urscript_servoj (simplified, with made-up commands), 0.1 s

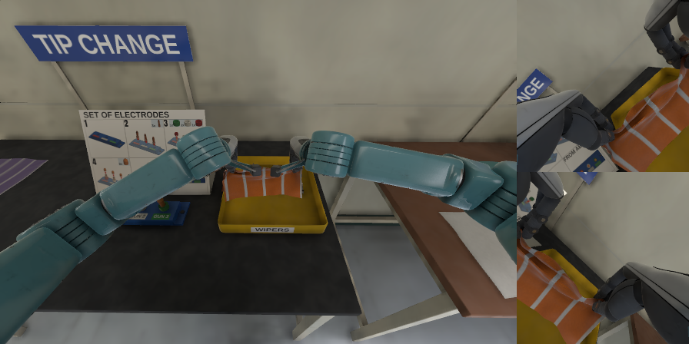R joints 84 34 -80 116 30 -88 79, 552 -103 187, 26 -1 -96, 96 0 26, 0, tips 15 39 124, 21 51 125, 4 49 124. L joints 66 22 -58 114 16 -98 61, 552 74 191, 27 1 -96, -96 0 -27, 0, tips 15 -36 124, 21 -48 125, 4 -50 124. Torso joints 296. Base. Head 0 43. Camera 155 0 536, 73 0 -68, 0 -100 0
right: servoj([1.4732, 0.5934, -1.3936, 2.0320, 0.5186, -1.5295, 1.3714])
right: rq_move(255)
right: set_thumb([0.015, 0.039, 0.124])
right: set_index([0.021, 0.051, 0.125])
right: set_middle([0.004, 0.049, 0.124])
left: servoj([1.1484, 0.3801, -1.0149, 1.9849, 0.2828, -1.7062, 1.0689])
left: rq_move(255)
left: set_thumb([0.015, -0.036, 0.124])
left: set_index([0.021, -0.048, 0.125])
left: set_middle([0.004, -0.050, 0.124])
set_torso([0.296])
set_base([0.000, 0.000, 0.0000])
set_head([-0.0015, 0.7505])

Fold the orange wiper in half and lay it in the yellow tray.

right: servoj([1.4632, 0.5802, -1.4045, 1.8762, 0.4936, -1.3891, 1.3196])
right: rq_move(254)
right: set_thumb([0.016, 0.050, 0.120])
right: set_index([0.020, 0.041, 0.121])
right: set_middle([0.004, 0.048, 0.124])
left: servoj([1.1682, 0.3406, -1.0220, 1.8040, 0.2662, -1.5629, 1.0275])
left: set_thumb([0.017, -0.049, 0.120])
left: set_index([0.020, -0.039, 0.120])
left: set_middle([0.004, -0.048, 0.123])
